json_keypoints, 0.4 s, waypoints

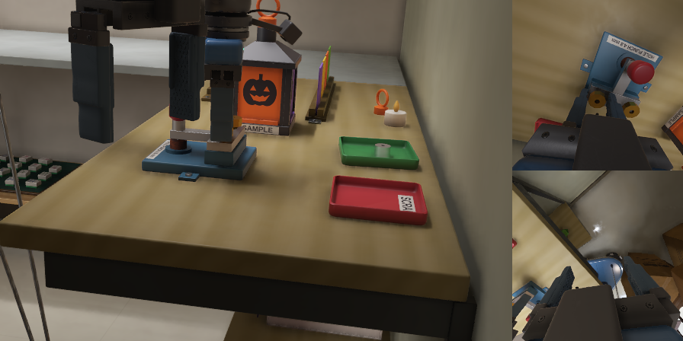R 570 -80 157, 0 0 -100, 0 -100 0, 94. L 426 226 65, 1 0 -100, -56 83 0, 37. Camera 933 -463 280, -52 80 -31, 83 56 5
{"right": {"points": [570.1, -79.5, 277.4, 570.0, -22.5, 157.4, 570.0, -136.5, 157.5]}, "left": {"points": [425.2, 226.0, 184.7, 409.8, 249.5, 64.6, 441.8, 202.4, 64.8]}}

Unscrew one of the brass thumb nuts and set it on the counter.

{"right": {"points": [570.0, -79.4, 277.5, 569.9, -22.5, 157.5, 569.9, -136.5, 157.5]}, "left": {"points": [425.3, 226.0, 184.6, 413.1, 244.9, 64.5, 438.9, 207.1, 64.7]}}
